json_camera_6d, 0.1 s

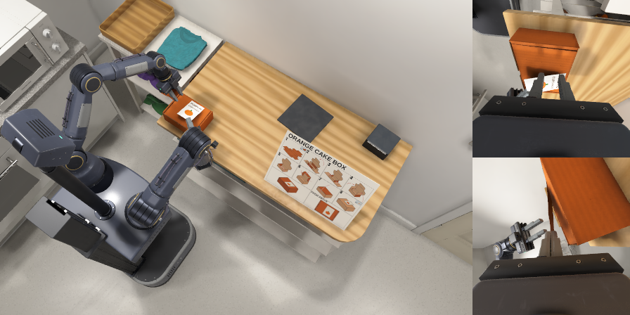R -220 -170 1762, -33 -83 44, -24 53 81, 0. L -272 -287 1777, 31 55 78, 57 -76 31, 28. Base. Camera 1671, 0 -38 -93
{"right": {"position": [-0.220, -0.170, 1.762], "rotation": [0.913, -0.160, 0.376, -0.243, 0.527, 0.814], "gripper": 0.000}, "left": {"position": [-0.272, -0.287, 1.777], "rotation": [-0.764, -0.347, 0.544, 0.567, -0.763, 0.310], "gripper": 0.028}, "base": [0.000, 0.000, 0.000]}

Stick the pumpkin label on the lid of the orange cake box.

{"right": {"position": [-0.221, -0.160, 1.774], "rotation": [0.921, -0.180, 0.345, -0.192, 0.563, 0.804], "gripper": 0.000}, "left": {"position": [-0.229, -0.253, 1.780], "rotation": [-0.792, -0.403, 0.459, 0.567, -0.764, 0.307], "gripper": 0.028}, "base": [0.000, 0.000, 0.000]}
